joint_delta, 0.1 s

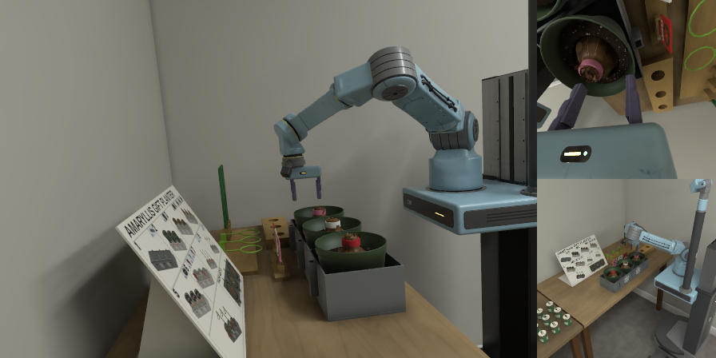R joints -46 67 -74 107 47 82 21, 555 20 179, -1 0 -100, 99 -14 -1, 60. Torso joints 582. Base. Camera 684 1058 369, -5 -99 -12, -99 6 -9

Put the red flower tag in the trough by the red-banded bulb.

R510486523481489479436500 B500500500
